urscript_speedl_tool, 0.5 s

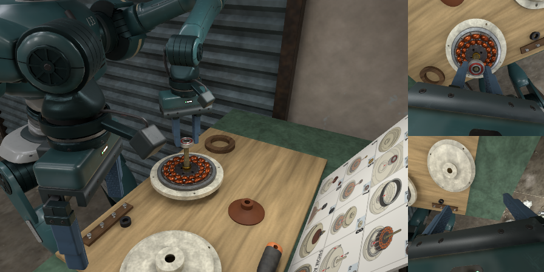R -134 279 278, -1 100 0, -9 -1 -100, 110. L -41 353 610, -1 100 1, -94 0 -34, 34. Base. Camera 1318, 0 49 87, 100 0 0

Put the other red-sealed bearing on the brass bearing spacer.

speedl(in_tool([0.000, 0.000, 0.000, 0.00, 0.00, 0.00]), a=5) # right
rq_move(0) # right
speedl(in_tool([0.001, 0.000, 0.079, 0.00, 0.00, 0.00]), a=5) # left
rq_move(255) # left
set_base([0.000, 0.000, 0.000])
